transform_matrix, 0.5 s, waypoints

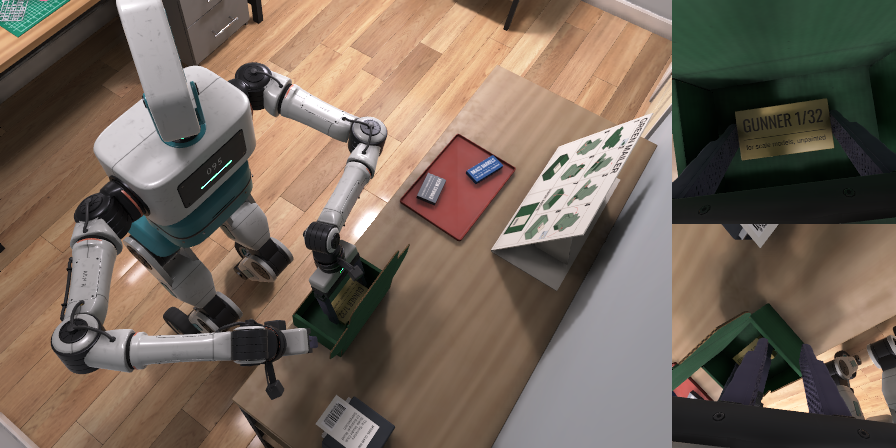R 530 -158 139, 7 42 -90, -73 -60 -34, 40. L 522 22 20, 31 1 -95, 5 -100 0, 109. Base. Camera 795 -418 1348, -28 39 -88, 79 62 2
right matrix: 0.679 -0.730 0.073 0.530 -0.685 -0.595 0.421 -0.158 -0.264 -0.336 -0.904 0.139; gripper: 0.040
left matrix: 0.951 0.050 0.305 0.522 0.048 -0.999 0.013 0.022 0.306 0.002 -0.952 0.020; gripper: 0.109
base: 0.000 0.000 0.000

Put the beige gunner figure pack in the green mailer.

left matrix: 0.951 0.050 0.306 0.522 0.048 -0.999 0.013 0.022 0.306 0.002 -0.952 0.020; gripper: 0.123
